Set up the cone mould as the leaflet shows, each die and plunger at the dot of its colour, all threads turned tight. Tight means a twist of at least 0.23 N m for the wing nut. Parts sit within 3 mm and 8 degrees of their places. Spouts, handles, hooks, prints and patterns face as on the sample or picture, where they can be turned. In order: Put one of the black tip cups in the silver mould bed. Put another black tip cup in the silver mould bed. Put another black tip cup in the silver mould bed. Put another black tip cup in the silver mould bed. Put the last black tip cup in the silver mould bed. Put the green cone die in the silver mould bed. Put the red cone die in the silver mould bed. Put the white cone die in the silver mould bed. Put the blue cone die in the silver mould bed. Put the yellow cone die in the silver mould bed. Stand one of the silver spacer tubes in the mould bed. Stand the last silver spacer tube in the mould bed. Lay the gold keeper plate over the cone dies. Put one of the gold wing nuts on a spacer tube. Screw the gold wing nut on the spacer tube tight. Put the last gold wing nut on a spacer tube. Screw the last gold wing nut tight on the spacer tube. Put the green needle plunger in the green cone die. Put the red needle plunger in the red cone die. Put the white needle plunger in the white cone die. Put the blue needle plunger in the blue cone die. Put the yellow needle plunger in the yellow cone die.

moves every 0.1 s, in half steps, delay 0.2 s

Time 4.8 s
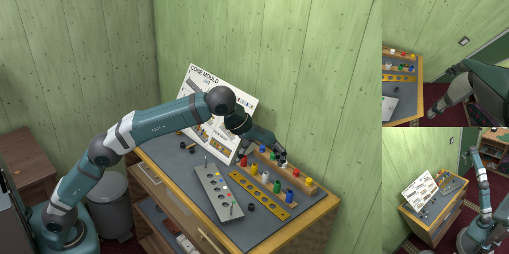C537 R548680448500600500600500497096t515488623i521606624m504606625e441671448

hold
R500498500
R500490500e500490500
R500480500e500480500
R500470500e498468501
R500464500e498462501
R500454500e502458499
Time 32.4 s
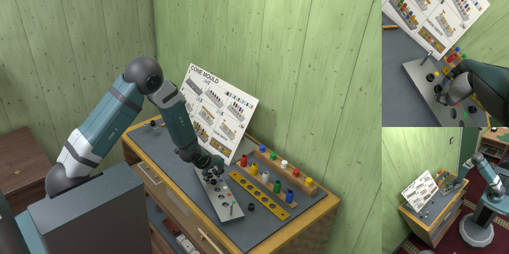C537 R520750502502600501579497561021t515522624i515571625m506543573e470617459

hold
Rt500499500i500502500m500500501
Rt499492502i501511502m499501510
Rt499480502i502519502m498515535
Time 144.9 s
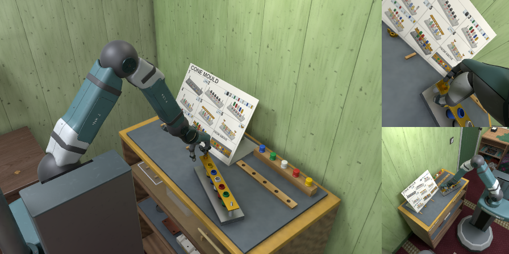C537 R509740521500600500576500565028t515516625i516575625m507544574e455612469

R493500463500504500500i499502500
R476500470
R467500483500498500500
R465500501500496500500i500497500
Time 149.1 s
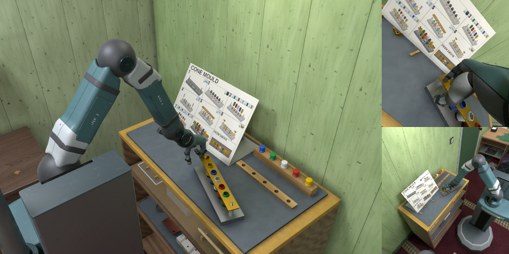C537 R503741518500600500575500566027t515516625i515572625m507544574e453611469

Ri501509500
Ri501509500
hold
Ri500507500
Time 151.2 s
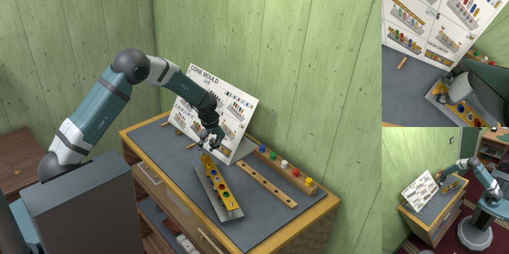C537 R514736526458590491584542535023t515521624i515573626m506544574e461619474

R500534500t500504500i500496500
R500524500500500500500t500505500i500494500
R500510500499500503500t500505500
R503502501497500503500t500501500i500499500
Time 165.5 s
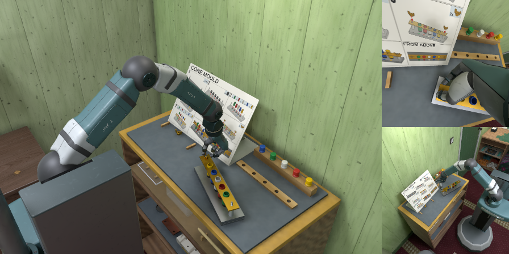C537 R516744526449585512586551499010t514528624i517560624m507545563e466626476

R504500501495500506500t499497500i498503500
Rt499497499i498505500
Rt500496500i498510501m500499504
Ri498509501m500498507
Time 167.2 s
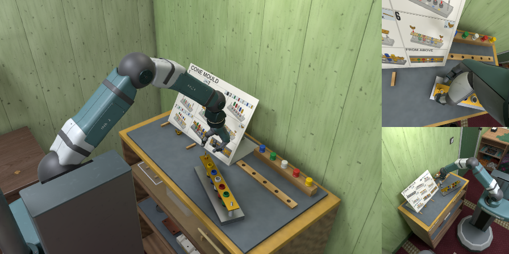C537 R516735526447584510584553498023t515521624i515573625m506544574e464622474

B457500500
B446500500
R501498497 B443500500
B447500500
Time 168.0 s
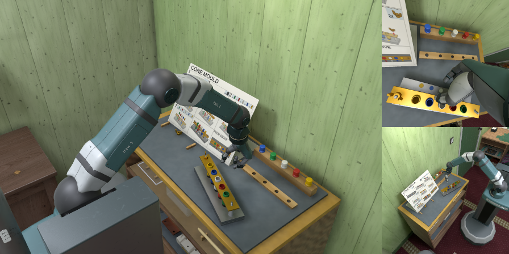C537 R536734500447584510584554498023t515521624i515573625m506544574e484622447

hold
hold
hold
hold
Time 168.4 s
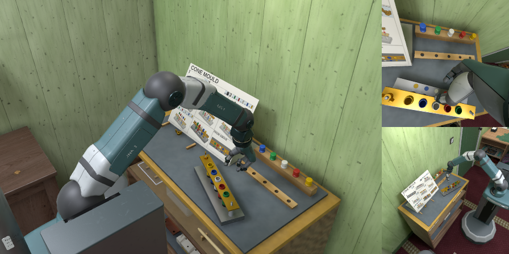C537 R537735499447584510584553498023t515521624i515573625m506544574e485622447

hold
R493496511501492497500t500504500i500496500
R486492523503484495500
R475492539504474492500t500504500
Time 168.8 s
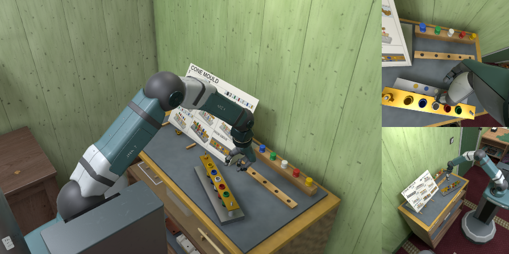C537 R537734499447584510585553498023t515521624i515573625m506544574e484622447

R469496549503466491500t500499500i500501500
R467500554505464488500t500503500i500497500m500500499
R467502554505464488500t500502500i500498500m500500501
R465504555505464488500t500503500i500497500m501500500
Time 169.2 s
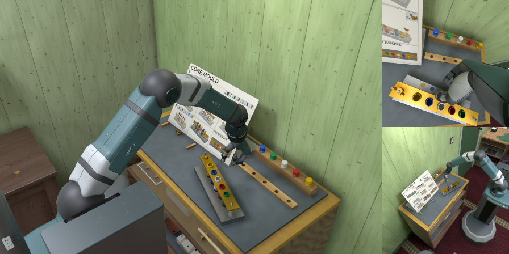C537 R532733507451587501586548517018t515524624i515570625m506544574e481621450

R465506555505462488500t500501500m500500501
R465506555505462488500t500503499i500497499m500500499
R463506556505464488500t500499500i500501500m499500500
R463506556505464488500t500503500i500497500
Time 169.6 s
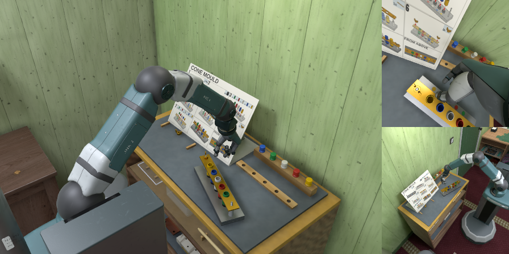C537 R525735518459591492582540541014t515526624i515568625m507543574e477622455

R462508554504464486500t500508499i501493499m500500497
R462508554506464486500t500512497i501489497
R461508556506464486500t499496501i499503501m500500501
R461508556504464486500m500500502
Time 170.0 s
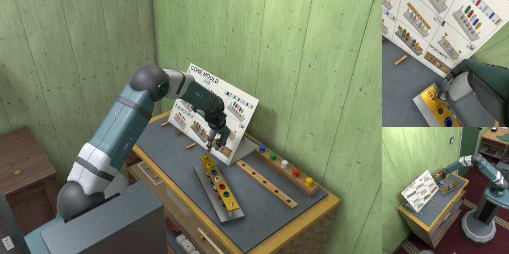C537 R518736529471595486572531562006t516532623i516563624m506543572e473624460

R461510556504466486500t500491502
R461510556506466486500m500500501
R460512554505464484500m500500501
R460510554505464484500
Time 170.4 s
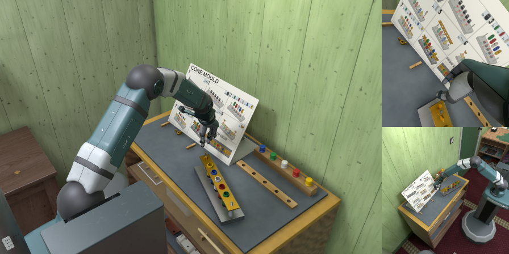C537 R511738540485597483556523580014t515527624i515567626m506543573e469627465

R461510556505466484500
R459512557505466484500
R459514557507466481500
R458516555507466481500
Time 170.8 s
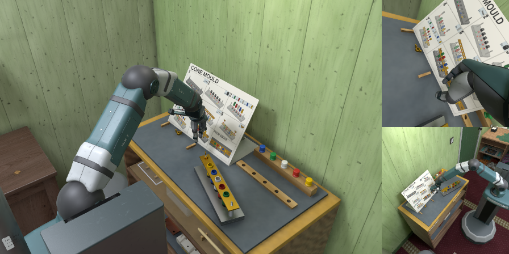C537 R504740551500599485536514592014t515526624i515567626m506543574e465630470

R459514557507466481500
R459516557507466481500
R457516557507468481500
R457520555507468481500
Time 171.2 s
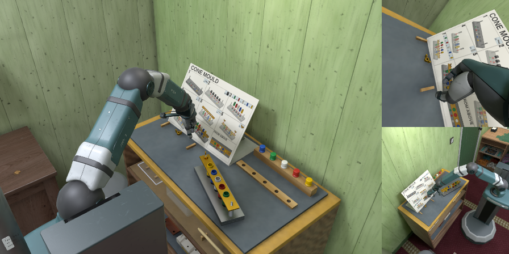C537 R497743563516598491514507599014t515526624i515567626m506543574e461635475

R459520557506468479500
R459524557508468479500
R458526555508470479500
R467528542505476484500
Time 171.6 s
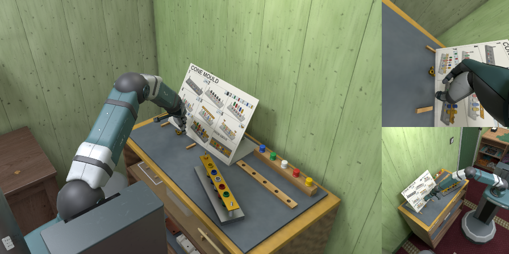C537 R489747575531595501491502600014t515526624i515567626m506543574e456643480

R476528531505484488500
R488518516
hold
hold
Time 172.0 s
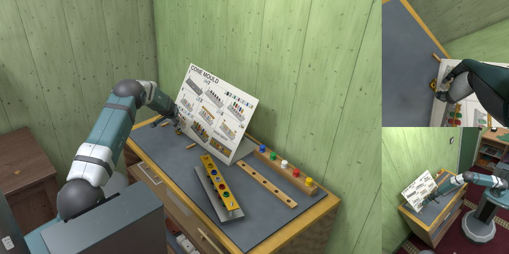C537 R483753583541591510476500597014t515526624i515567626m506543574e454649484

R497500499500500500500
hold
hold
R500514500
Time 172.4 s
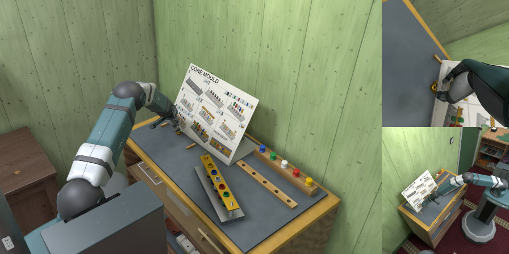C537 R483753583541591510476500597014t515526624i515567626m506543574e454650484

R502528499t500505500i500494500
R502536499
R500530500t500505500i501493500
R500518500t500504500i501493500
R500506500t500504500i500499500
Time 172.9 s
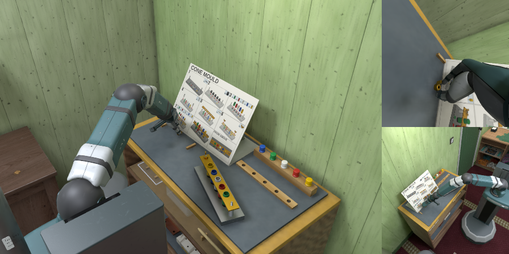C537 R483759583541591510476500597008t515530624i515563626m506543574e454654485

Rt500503499i500496498
Rt501508498i501491497m500500498
Rt501510497i502487496m500500497
R499498498t501507498i501493498m500500497
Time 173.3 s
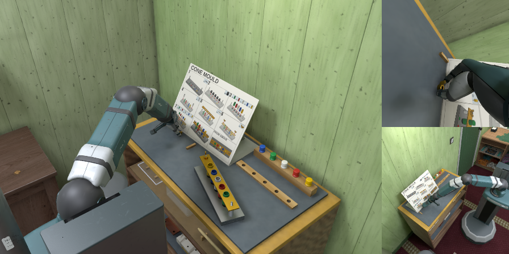C537 R483760583541591510476500597006t515531625i515560626m506543574e454655485

R505484488t501505498i501495498m500500497
R512466471500502500500t501506498m500500497
R523452445500506500500m500500497
R533452418500510500500i500496499m500500497
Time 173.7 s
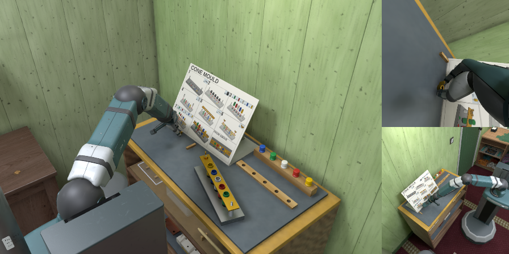C537 R484758582541591510476500597005t515531624i516559625m506544570e455650484

R540454406500512500500m500500497
R541458401500512500500t501508498i501494498m500500497
R542462399498512501500t501509498i501492498m500500497
R544466398498514501500t502510497i502491497m500500497
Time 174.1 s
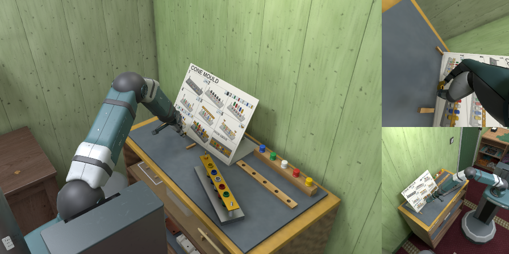C537 R490749565541591508483499599005t515532624i516559625m506544567e458633475

R546468398498514501500t502511497i502490497m500501498
R546468398498516501500t502512497i502488496m500501498
R546470398498516501500
R545472396498516501500
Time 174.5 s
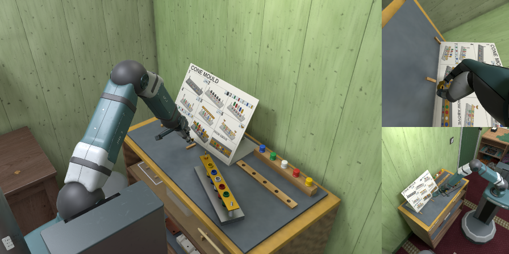C537 R499742545542591504492500600004t515533624i516559625m507544564e460621464

R547474395500518500500
R547474395500518500500
R547476395498520501500
R547478395498520501500
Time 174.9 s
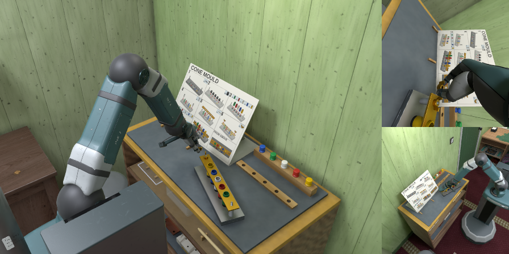C537 R507736524542591499504499600004t515533624i516559625m507545563e463612453

R549480395500522500500
R548482393500522500500
R548484393498522501500
R546486393498524501500
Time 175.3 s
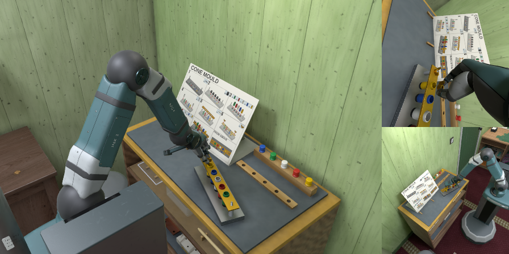C537 R516731503541591493519499598004t515533624i516559625m507545563e464606442

R548492393500526500500
R548500393499526498500
R547512395497526499500
R543524403498524501500
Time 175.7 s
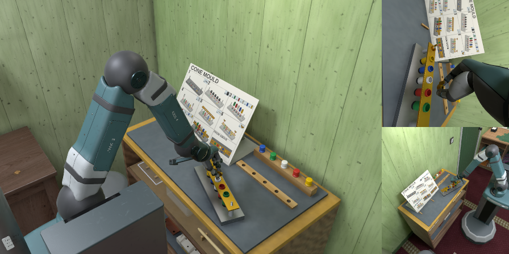C537 R525729481539591486536499593004t515533624i516559625m507545563e466602433

R532536429498518501500
R520540458500510500500
R511526482499504498500t502510497i501491497
Rt501506498i500495498
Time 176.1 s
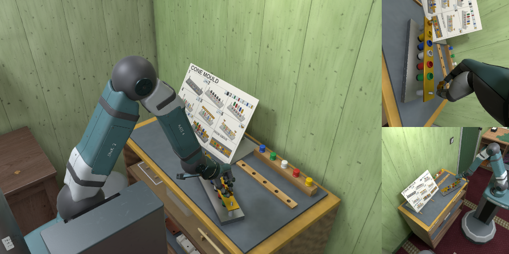C537 R531734466536591480548500588004t515533624i516559625m507545563e471604430

Rt501505499i500496499m500500501
R499500498
Rm500500502
R500502500499498498500
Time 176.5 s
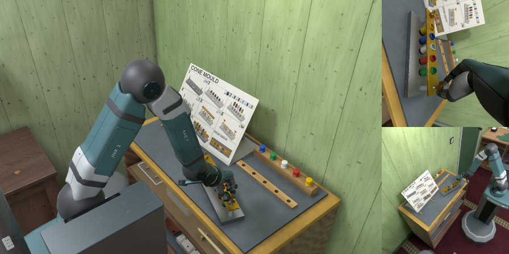C537 R533737463537591479550500587005t516532624i516560625m507545563e474606431

R503504501499496496500
R501508502
R501512502
R500512500
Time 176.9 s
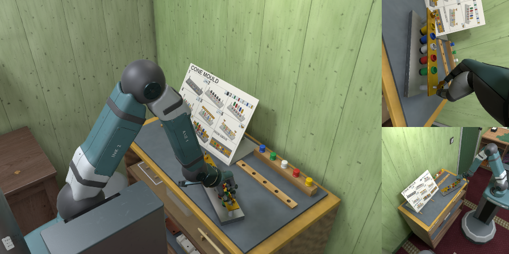C537 R533738463538590479548500588005t516532624i516560626m507545565e475607431

R500512500
R500508500
hold
hold
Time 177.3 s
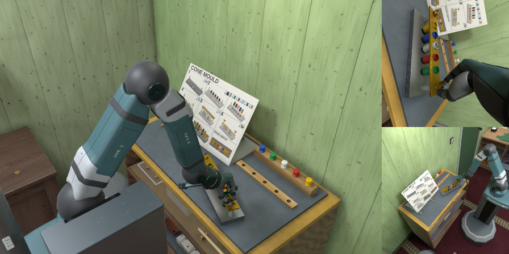C537 R533740464538590479548500588005t516532624i516560626m507545565e477608432

Rt500506498i501494498
Rt500505498i501495498
R500502500t500502499i500498499
Rt500500501i500501500
R500502500t500498500i499503500
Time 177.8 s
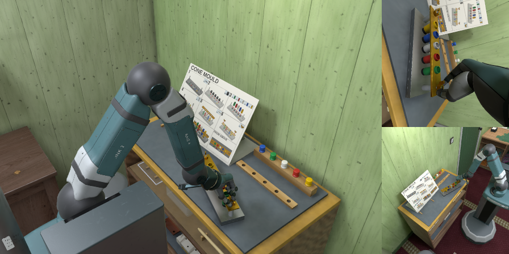C537 R533741464538590479548500588006t516532624i516560625m507545565e477608433

Rt500496500i499505500
R500502500t500488499i499512500m500500502
Rt500485500i500515500
R499500498503502501500t499489500m500498505
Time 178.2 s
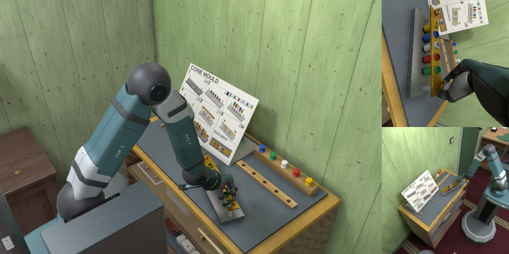C537 R533741464538590479548500588013t516527624i515565625m507545565e477609433

R499498498504506505500m500500506
R502496499504510507500m500500506
R502496499505512509500m500500504
R502496499507512508500
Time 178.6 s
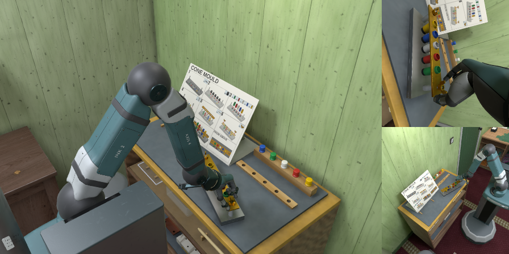C537 R533741463535591480551499586029t515516624i515577625m507544572e477608432

R502496499507512508500
R504496499507512508500
R502498499505512509500m500500501
R502498499505512509500
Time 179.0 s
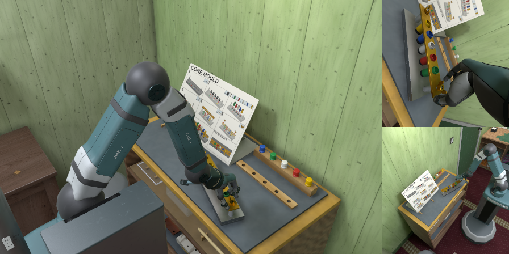C537 R533740463527594481559499581030t515516624i515577625m507544574e477608431

R501498497507512508500
R501496497506512506500
R499496498506512506500
R499498498507512508500
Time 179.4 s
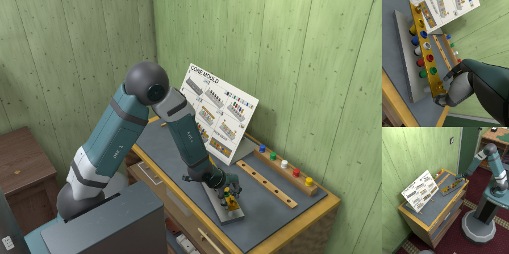C537 R533740463520596483566499575030t515516624i515577625m507544574e476607431

R499498498507514508500
R501498497506514506500
R501498497506512506500
R499500496506512506500
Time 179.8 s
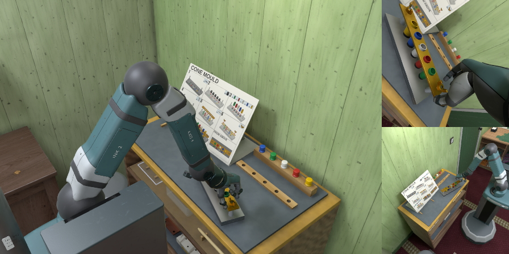C537 R533739463514598486572500569030t515516624i515577625m507544574e476607430

R499500496508514506500
R499500496508514506500
R499500496506512506500
R497500497506512506500
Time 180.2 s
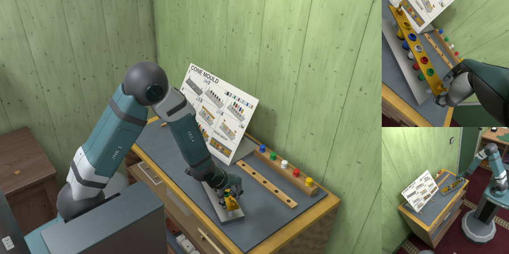C537 R532739462508599490579500562030t515516624i515577625m507544574e476606429

R497500497508512504500
R497500497508514504500
R497500497508514504500
R495500497508512506500
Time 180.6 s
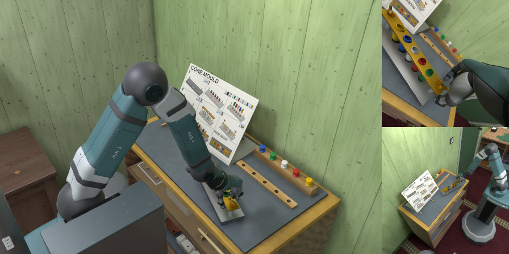C537 R532739462504600495584500554030t515516624i515577625m507544574e476606429

R495500497508512504500
R496500489505512503500
R497500476503510501500
R490500469
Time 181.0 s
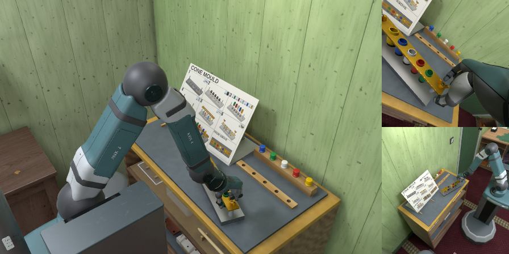C537 R531740461500600500588500547030t515516624i515577625m507544574e476606428

R480500471500504500500
R471500482
R467500494500498500500
R469500510498494501500i500497500
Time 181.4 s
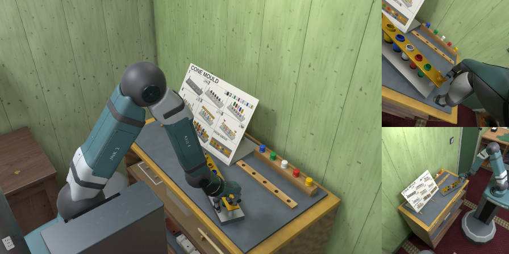C537 R528739456500600500590500544031t515516624i515579625m507544574e475605426

R476502522498490501500
R489502533500490500500i500497500
R503502537500492500500i501497500
R518500532
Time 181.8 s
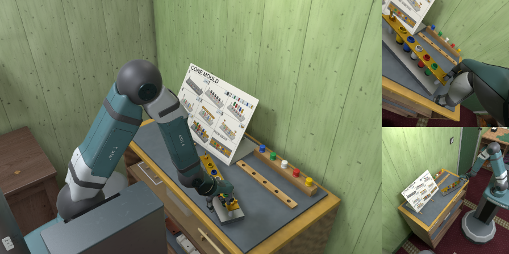C537 R523740459500600500587500548029t515516624i514577625m507544574e473604428

R532500522500500500500
R535500506500504500500
R532500490500506500500i500503500
R522500476500508500500
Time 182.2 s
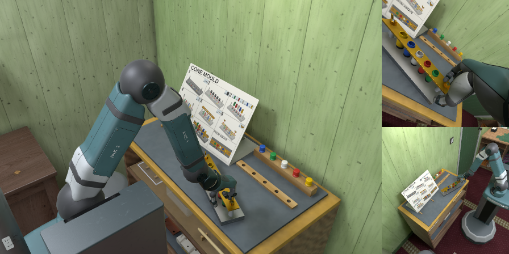C537 R528740463500600500587500549028t515516624i516574625m507544574e475606429

R511500467500510500500i499504500
R495500464
R480500469500504500500i499502501
R469500480
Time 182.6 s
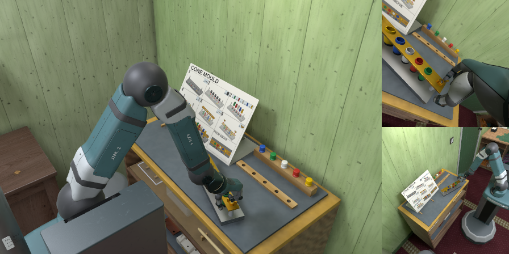C537 R530740458500600500590500544030t515516624i515579625m507544574e476606427

R465502494500498500500i500498500
R469502510500494500500i500495500
R476502524500490500500
R489500533500490500500i501495500
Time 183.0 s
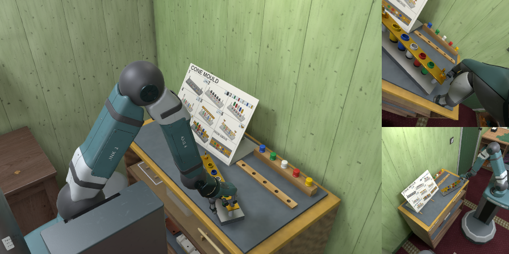C537 R524740456500600500589500545031t515516624i514580626m507544574e474604426

R506500538500492500500i501498499
R520500531
R532500522i501501500
R535500506500502500500i501503500
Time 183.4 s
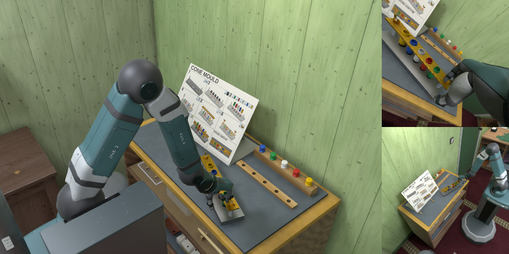C537 R524740462500600500587500550028t515516624i515574625m507544574e474605429

R532502490500506500500i500504501
R521502474500508500500
R510500465500510500500i499504500
R494500466500508500500
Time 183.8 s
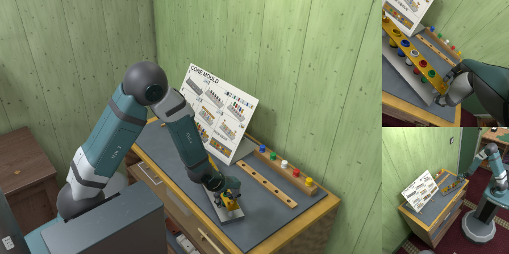C537 R530740461500600500588500547029t515516624i516576626m507544574e476606429

R480500471
R469500480
R465500494500496500500i500498500
R468500510500494500500i500496500
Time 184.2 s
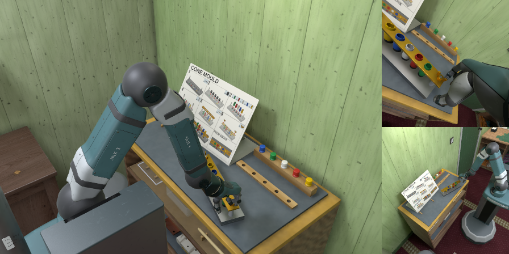C537 R527740456500600500590500544031t515516624i515581625m507544574e475605426

R476502524498492501500
R492500534500492500500i501496500
R506502538500492500500
R520500531i501498500
